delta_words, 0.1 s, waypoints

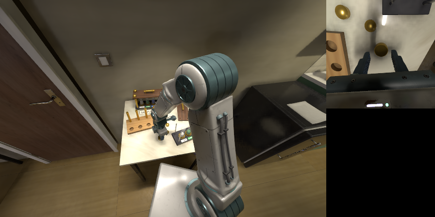R -19 650 351, 0 100 0, 44 0 -90, 48. Base. Head 13 48. Camera 693, 0 74 67, 100 0 0

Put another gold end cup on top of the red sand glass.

R down 3 near 1 tipaway 0 B500500500 E499500
